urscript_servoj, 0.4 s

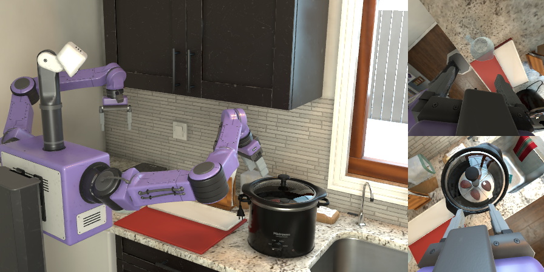R joints 135 75 63 104 -66 -100 77, 548 -422 1220, 47 -17 -86, -33 -94 0, 58. L joints 142 40 60 93 87 119 -126, 481 202 1277, 0 0 -100, 77 -64 0, 94. Torso joints 837. Base. Camera -801 -1249 1780, 76 59 -27, 62 -79 1
servoj([2.3546, 1.3004, 1.1024, 1.8196, -1.1603, -1.7378, 1.3502]) # right
rq_move(99) # right
servoj([2.4789, 0.7061, 1.0528, 1.6202, 1.5228, 2.0756, -2.2018]) # left
rq_move(0) # left
set_torso([0.837])
set_base([0.000, 0.000, 0.0000])

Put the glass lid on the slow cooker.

halt
